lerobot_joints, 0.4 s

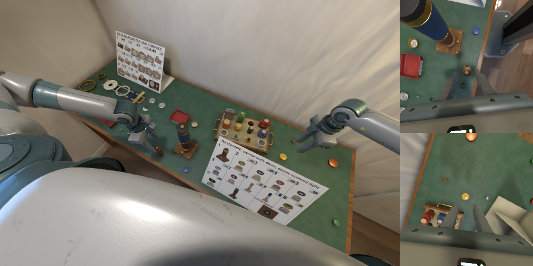R joints 65 54 -85 105 -109 79 -46, 554 -323 171, 1 1 -100, -99 -15 -1, 41. L joints 68 75 -112 133 55 -55 -13, 342 343 132, 3 -15 -99, -98 -17 0, 52. Torso joints 884. Base. Camera 116 23 812, 47 17 -87, 34 -94 0
{"right_j1.pos": 64.9, "right_j2.pos": 53.8, "right_j3.pos": -84.9, "right_j4.pos": 105.0, "right_j5.pos": -108.6, "right_j6.pos": 78.6, "right_j7.pos": -46.5, "right_grip.pos": 32, "left_j1.pos": 67.8, "left_j2.pos": 74.5, "left_j3.pos": -112.2, "left_j4.pos": 132.6, "left_j5.pos": 54.8, "left_j6.pos": -55.4, "left_j7.pos": -12.8, "left_grip.pos": 41, "t1.pos": 884.0, "forward.pos": 0.0, "left.pos": 0.0, "turn_left.pos": 0.0}

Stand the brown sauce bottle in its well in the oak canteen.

{"right_j1.pos": 65.3, "right_j2.pos": 57.1, "right_j3.pos": -84.2, "right_j4.pos": 104.0, "right_j5.pos": -107.0, "right_j6.pos": 78.3, "right_j7.pos": -50.8, "right_grip.pos": 32, "left_j1.pos": 66.8, "left_j2.pos": 74.2, "left_j3.pos": -112.5, "left_j4.pos": 131.5, "left_j5.pos": 54.5, "left_j6.pos": -54.0, "left_j7.pos": -13.2, "left_grip.pos": 41, "t1.pos": 883.9, "forward.pos": 0.0, "left.pos": 0.0, "turn_left.pos": 0.0}
